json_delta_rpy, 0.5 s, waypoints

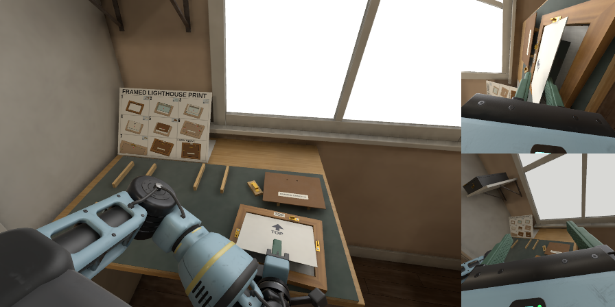R 437 -133 519, 71 69 -11, 69 -72 -7, 110. L 453 75 72, 92 18 -35, -34 -6 -94, 28. Base. Head 26 35. Camera 119 39 590, 74 36 -57, 44 -90 0

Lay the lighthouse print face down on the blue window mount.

{"right": {"position": {"x": 0.1, "y": 0.2, "z": 0.3}}, "left": {"position": {"x": -0.5, "y": 0.2, "z": -13.5}, "rotation": {"roll": -5.3, "pitch": 26.0, "yaw": -1.2}}}
